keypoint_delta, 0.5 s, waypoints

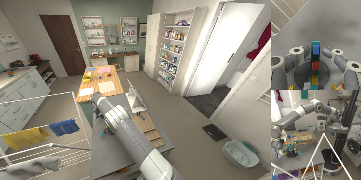R -356 748 607, -16 97 17, 48 -7 88, 23, tips 0 -25 176, 30 122 160, 0 22 178, -30 124 157. Base. Camera 1737, 0 58 81, 100 0 0

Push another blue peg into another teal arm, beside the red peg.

R541433520528505473512505489t500500500i500503497m500501500r500500500 B500500500
